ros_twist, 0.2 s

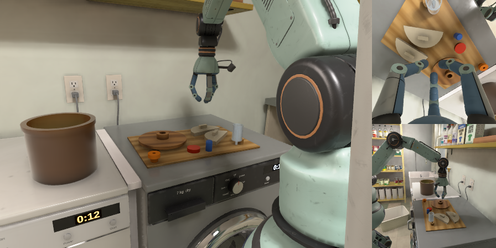R 417 -369 172, 0 0 -100, 19 98 0, 24, tips 0 -22 146, 17 9 145, -17 9 145. Base. Camera -49 359 328, 58 -77 -28, -79 -61 2

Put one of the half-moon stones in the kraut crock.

twist: {linear: {x: 0.050, y: -0.098, z: -0.065}, angular: {x: 0.00, y: 0.00, z: -0.10}}
gripper: {position: 0.031}
thumb: {thumb_x: 0.000, thumb_y: 0.000, thumb_z: 0.000}
index: {index_x: 0.000, index_y: 0.000, index_z: 0.000}
middle: {middle_x: 0.000, middle_y: 0.000, middle_z: 0.000}
cmd_vel: {linear: {x: 0.000, y: 0.000}, angular: {z: 0.00}}
